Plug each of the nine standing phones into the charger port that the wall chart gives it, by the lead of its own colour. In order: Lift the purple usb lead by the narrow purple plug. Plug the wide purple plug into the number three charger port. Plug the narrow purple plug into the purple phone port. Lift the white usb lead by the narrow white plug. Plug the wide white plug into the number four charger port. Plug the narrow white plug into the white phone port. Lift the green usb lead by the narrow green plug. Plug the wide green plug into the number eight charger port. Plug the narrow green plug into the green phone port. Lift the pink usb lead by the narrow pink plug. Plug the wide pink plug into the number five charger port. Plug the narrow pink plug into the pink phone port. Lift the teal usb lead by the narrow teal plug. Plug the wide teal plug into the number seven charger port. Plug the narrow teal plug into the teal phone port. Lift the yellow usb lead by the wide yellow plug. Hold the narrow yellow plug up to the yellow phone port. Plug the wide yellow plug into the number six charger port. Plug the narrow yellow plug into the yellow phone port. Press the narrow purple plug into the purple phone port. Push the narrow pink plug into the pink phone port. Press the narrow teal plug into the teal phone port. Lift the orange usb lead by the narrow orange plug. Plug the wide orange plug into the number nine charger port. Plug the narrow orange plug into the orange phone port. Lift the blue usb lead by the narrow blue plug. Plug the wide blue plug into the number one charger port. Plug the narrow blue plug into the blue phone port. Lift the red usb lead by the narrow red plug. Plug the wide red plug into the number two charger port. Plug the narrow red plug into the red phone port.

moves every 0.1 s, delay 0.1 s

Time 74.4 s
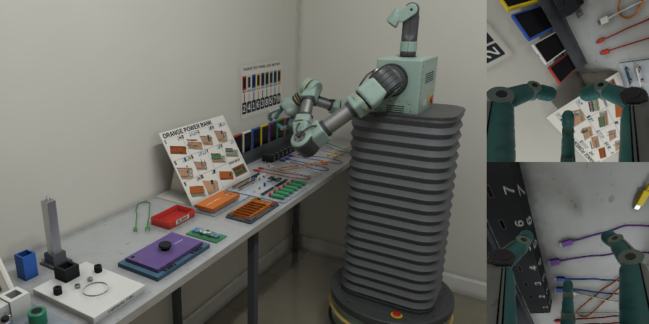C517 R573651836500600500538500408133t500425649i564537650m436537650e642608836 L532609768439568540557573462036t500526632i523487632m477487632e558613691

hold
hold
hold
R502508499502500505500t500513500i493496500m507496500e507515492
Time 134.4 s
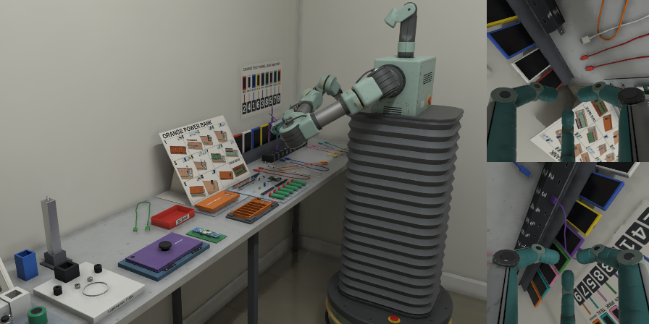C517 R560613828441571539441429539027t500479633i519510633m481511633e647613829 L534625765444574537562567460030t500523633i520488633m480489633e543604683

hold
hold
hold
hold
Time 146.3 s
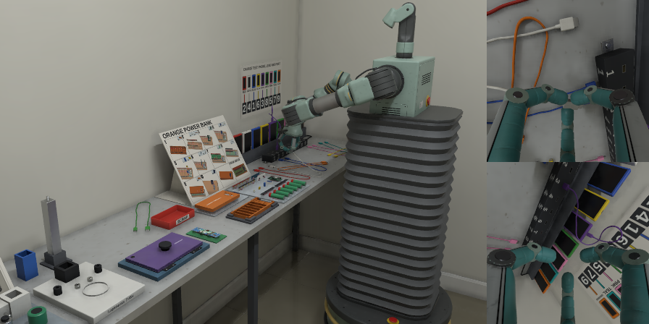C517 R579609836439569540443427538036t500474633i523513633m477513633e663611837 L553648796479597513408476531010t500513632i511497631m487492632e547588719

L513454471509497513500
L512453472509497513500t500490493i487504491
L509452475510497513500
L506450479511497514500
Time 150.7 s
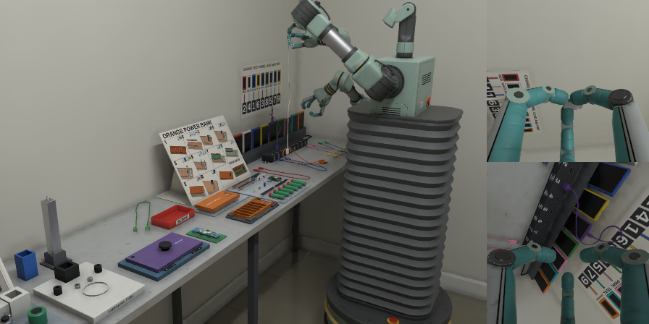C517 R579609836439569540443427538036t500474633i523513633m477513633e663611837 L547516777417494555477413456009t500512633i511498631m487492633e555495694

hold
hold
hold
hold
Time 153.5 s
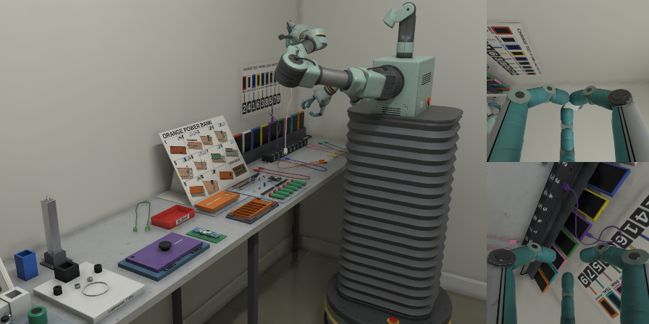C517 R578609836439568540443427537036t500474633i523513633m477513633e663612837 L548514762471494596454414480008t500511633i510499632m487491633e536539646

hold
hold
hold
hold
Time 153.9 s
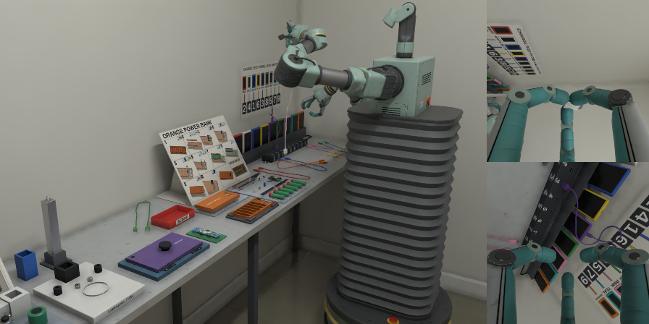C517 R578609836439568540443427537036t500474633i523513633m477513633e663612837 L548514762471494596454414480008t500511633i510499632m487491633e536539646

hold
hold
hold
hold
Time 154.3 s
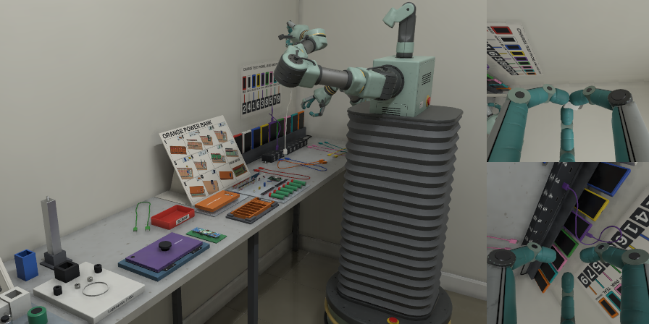C517 R578609836439568540443427537036t500474633i523513633m477513633e663612837 L548514762471494596454414480008t500511633i510499632m487491633e536539646

hold
hold
hold
hold
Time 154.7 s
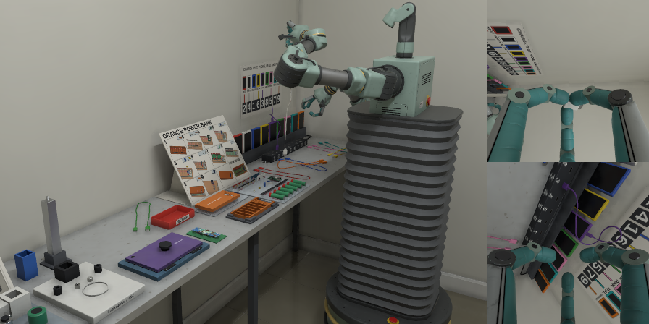C517 R578609836439568540443427537036t500474633i523513633m477513633e663612837 L548514762471494596454414480008t500511633i510499632m487491633e536539646

hold
hold
hold
hold
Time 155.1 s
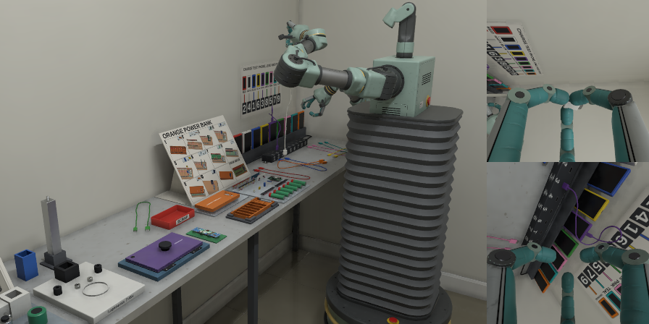C517 R578609836439568540443427537036t500474633i523513633m477513633e663612837 L548514762471494596454414480008t500511633i510499632m487491633e536539646

hold
hold
hold
hold
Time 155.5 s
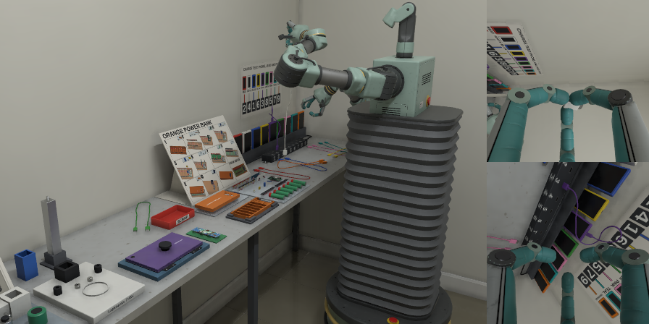C517 R578609836439568540443427537036t500474633i523513633m477513633e663612837 L548514762471494596454414480008t500511633i510499632m487491633e536539646

hold
hold
hold
hold
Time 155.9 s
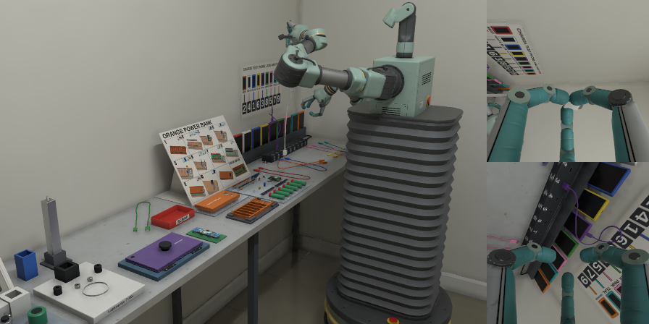C517 R578609836439568540443427537036t500474633i523513633m477513633e663612837 L548514762471494596454414480008t500511633i510499632m487491633e536539646

hold
hold
hold
hold
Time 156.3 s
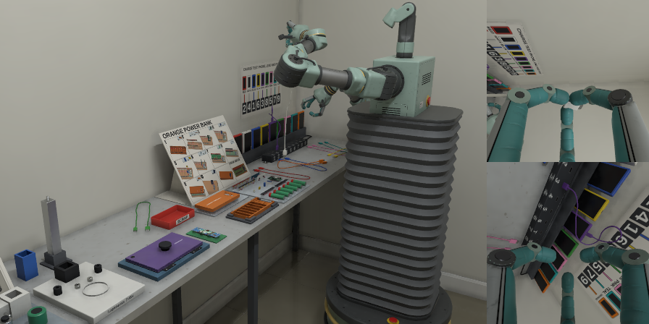C517 R578609836439568540443427537036t500474633i523513633m477513633e663612837 L548514762471494596454414480008t500511633i510499632m487491633e536539646

hold
hold
R497499487 L501494505499493500500
R492499472 L500489511498486499500
R485499454 L499483518497477499500e499452553
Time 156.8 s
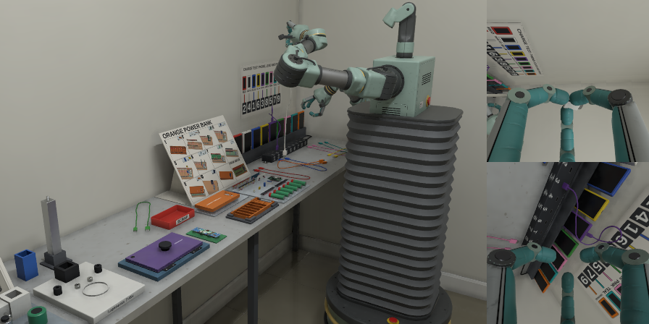C517 R578609834439568540443427537036t500474633i523513633m477513633e661612836 L548514763467494594454414479008t500511633i510499632m487491633e535536651

R480498442e449503476 L498479522497470499500t500492494i488502492m514510490
R476497432e442487483 L499476524499468500500t500491493i487503491m516511489
R475497427500500501500e438464494 L499475524500468501500t500490493m516511488
R475498425e433441501 L499476523501472502500
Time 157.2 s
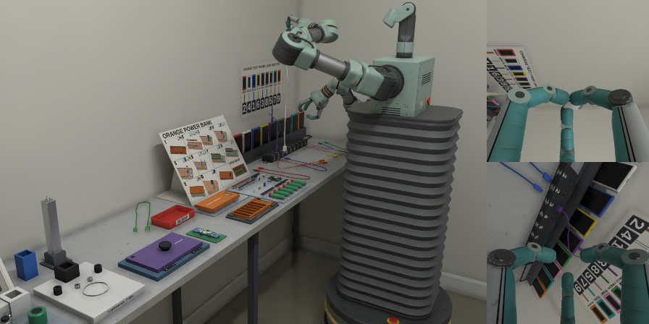C517 R570609813439568540443427537036t500474633i523513633m477513633e641608830 L545507771438497579462414467008t500511633i510499632m488491633e539515674

R476498425e428425496 L498477523501476503500
R476499424e425417483 L498478521502481503500
R477498426e429419467 L497479520502487502500
R483499443e449440468 L498483515501492501500t500493495i489502493m513510491
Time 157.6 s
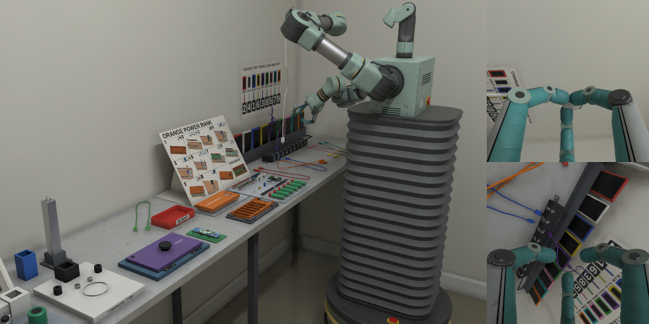C517 R560609788438567541444426537036t500474633i523513633m477513633e615580825 L544500778419494559475413457008t500511633i510499632m488491633e548503691

R491498465499500499500e472466478 L498487510i490501494m512509492
R498499485e490487491 L500490507
Re498499497 L501492507
L502493508
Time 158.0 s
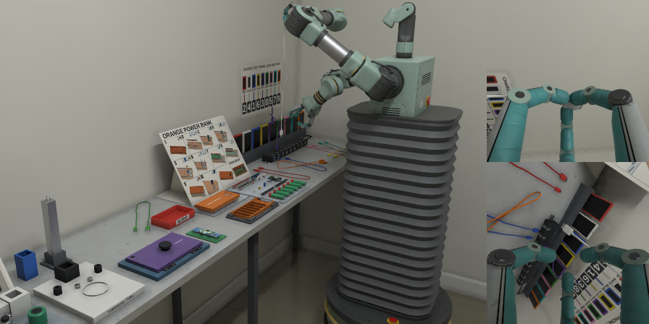C517 R556609775439568541443427537036t500474633i523513633m477513633e607570819 L542495782417493555478413455008t500511633i510499632m488491633e550501695

L501494507
L500493506
L500493505
L500494504
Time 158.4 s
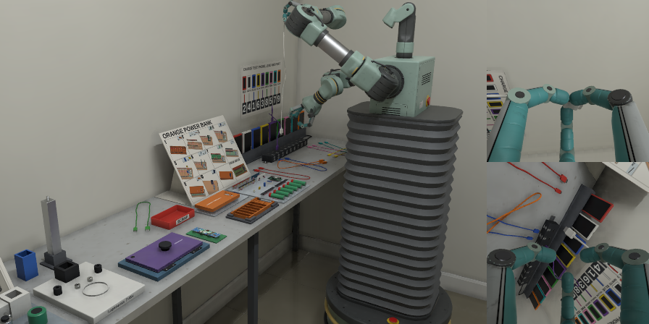C517 R556609776439568540443427538036t500474633i523513633m477513633e608570819 L542493785417493555478413456008t500511633i510499632m488491633e551501696

L501495503
L501496502
hold
hold
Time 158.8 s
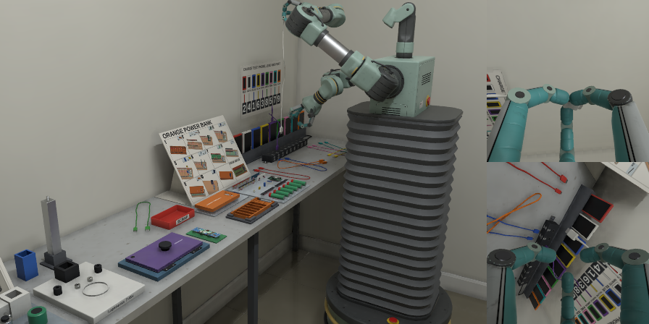C517 R556609776439568540443427538036t500474633i523513633m477513633e608570819 L542492786417493555478413456008t500511633i510499632m488491633e551501697

hold
hold
hold
R502499500
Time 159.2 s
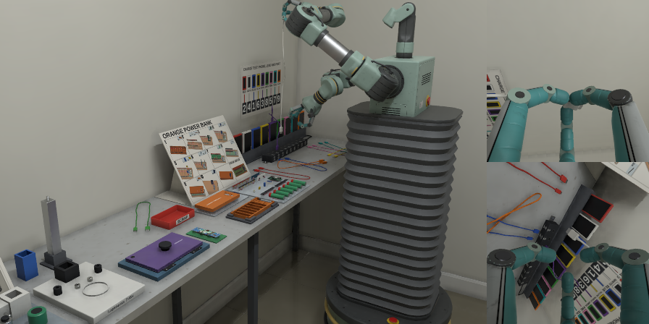C517 R556609776439568540443427538036t500474633i523513633m477513633e608570819 L542492786417493555478413456008t500511633i510499632m488491633e551501697

hold
hold
R502498499
hold
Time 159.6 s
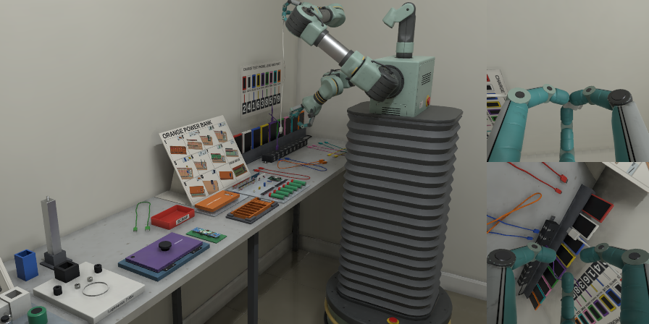C517 R556609776439568540443427538036t500474633i523513633m477513633e608570820 L542492786417493555478413456008t500511633i510499632m488491633e551501697

hold
R503499502 L504499502500499500500
R505499505e504496506 L506499505500497500500
R508499509e506490510 L509499510500495500500
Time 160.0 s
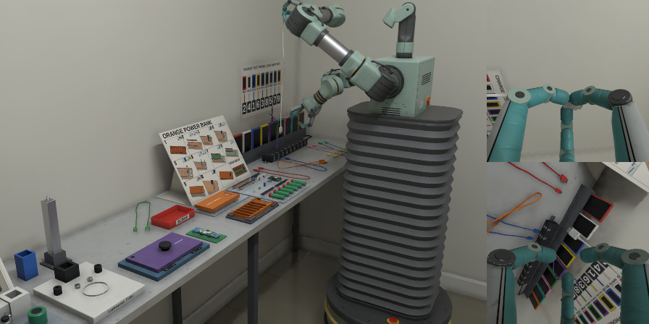C517 R557609776439568540443427538036t500474633i523513633m477513633e608570820 L542492786416493554478413455008t500511633i510499632m488491633e552500698

R510498513e508484514 L510499513500494500500
R511498514e509484514 L512499515500493500500
R512499515 L512499516500493500500
R511498514 L512499515500493500500
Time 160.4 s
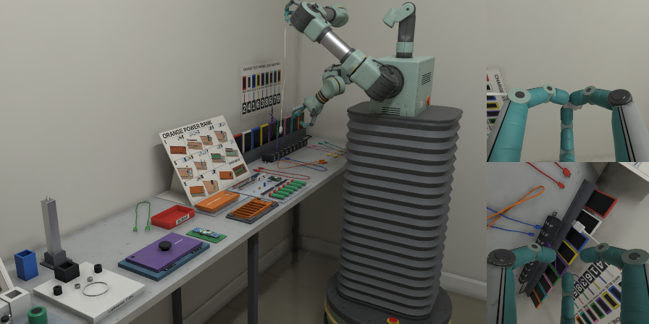C517 R560609781439568540443427537036t500474633i523513633m477513633e611564825 L545492791412494547481413454008t500511633i510499632m488491633e558497706

R511499514 L511499514500493500500
R509498512 L510499512500494500500
R507498508 L508498508500496501500
R505499504 L505498504
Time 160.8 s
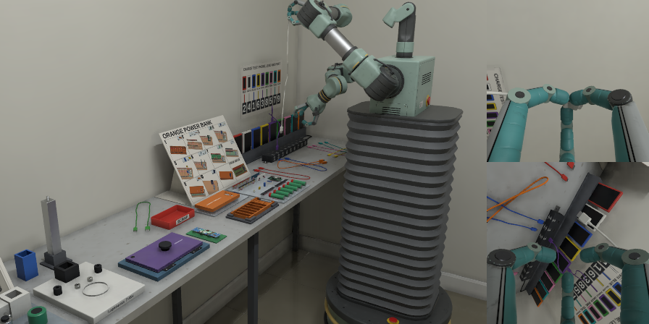C517 R563609786439568540443427538036t500474633i523513633m477513633e615564829 L548492796409493541485413453008t500511633i510499632m488491633e564494713

L503499500500499500500
R501499499 L501499498
hold
hold
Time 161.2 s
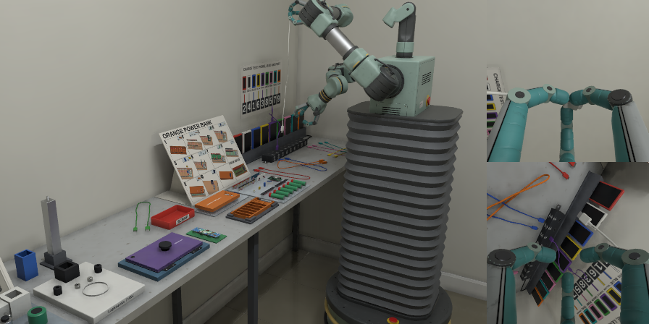C517 R563609786439568540443427538036t500474633i523513633m477513633e615564830 L549492796408493540486413452008t500511633i510499632m488491633e565494714

hold
hold
L501499499
hold
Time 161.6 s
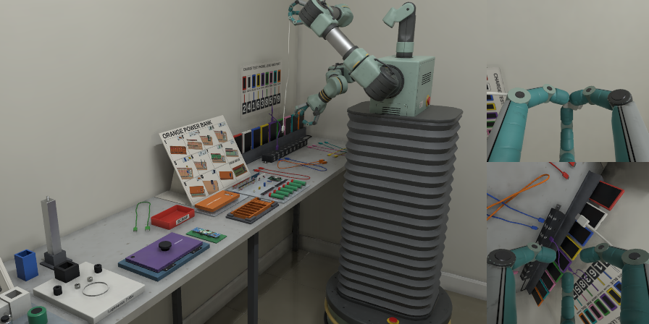C517 R563609786439568540443427538036t500474633i523513633m477513633e615564830 L549492797408493540486413453008t500511633i510499632m488491633e565494714

hold
hold
hold
hold
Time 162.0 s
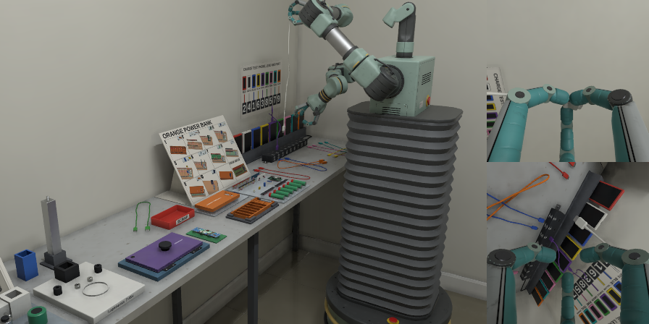C517 R563609786439568540443427538036t500474633i523513633m477513633e615564830 L549492797408494540486413453008t500511633i510499632m488491633e565494714

hold
hold
hold
hold
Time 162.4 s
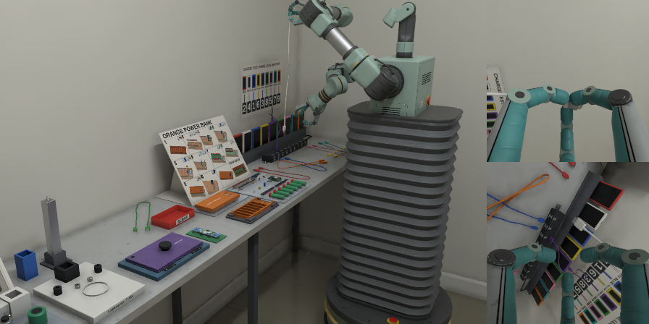C517 R563609786439568540443427538036t500474633i523513633m477513633e615564830 L549492797408494540486413453008t500511633i510499632m488491633e565494714

hold
hold
hold
hold
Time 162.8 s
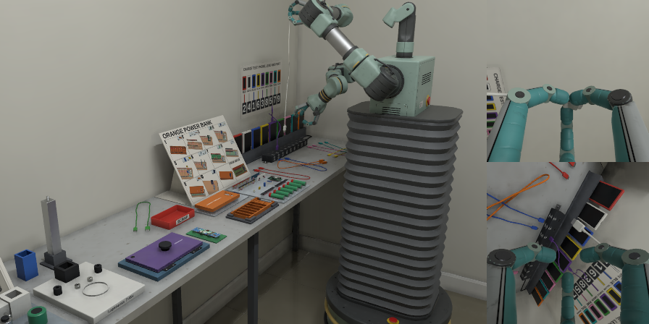C517 R563609786439568540443427538036t500474633i523513633m477513633e615564830 L549492797408494540486413453008t500511633i510499632m488491633e565494714

hold
hold
hold
hold
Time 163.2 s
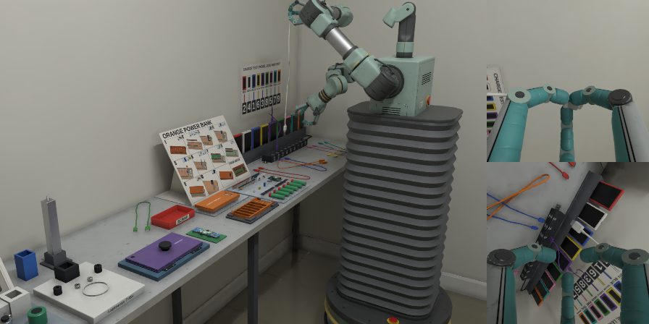C517 R563609786439568540443427538036t500474633i523513633m477513633e615564830 L549492797408494540486413453008t500511633i510499632m488491633e565494714

hold
hold
hold
hold
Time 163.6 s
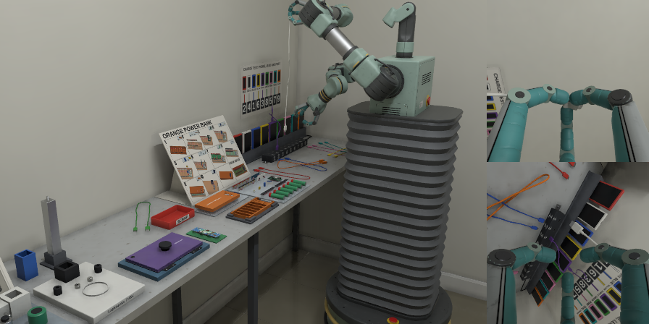C517 R563609786439568540443427538036t500474633i523513633m477513633e615564830 L549492797408494540486413453008t500511633i510499632m488491633e565494714

hold
hold
hold
hold
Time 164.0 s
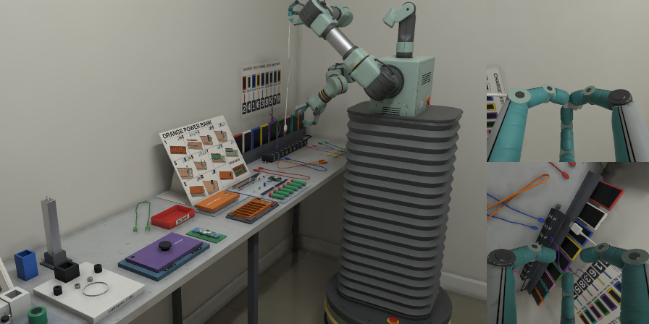C517 R563609786439568540443427538036t500474633i523513633m477513633e615564830 L549492797408494540486413453008t500511633i510499632m488491633e565494714

hold
hold
hold
hold
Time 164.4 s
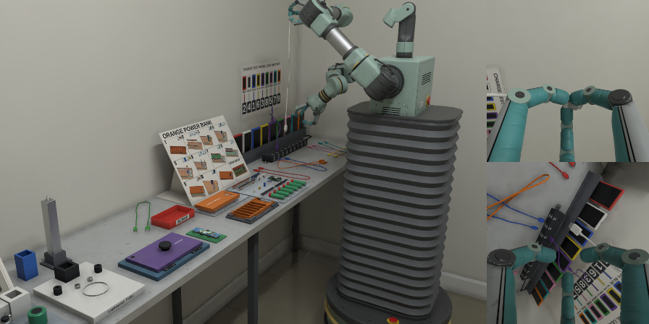C517 R563609786439568540443427538036t500474633i523513633m477513633e615564830 L549492797408494540486413453008t500511633i510499632m487491633e565494714

hold
hold
hold
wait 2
R492506500500498500500
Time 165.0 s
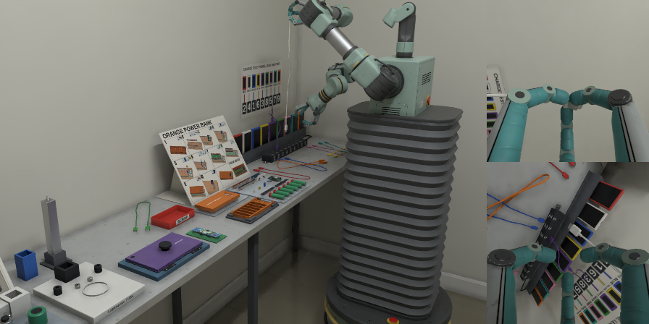C517 R563609786439568540443427538036t500474633i523513633m477513633e615564830 L549492797408494540486413453008t500511633i510499632m487491633e565494714

R483514501499496500500
R477521502499494500500
R475522503498493501500
R475521503498493501500
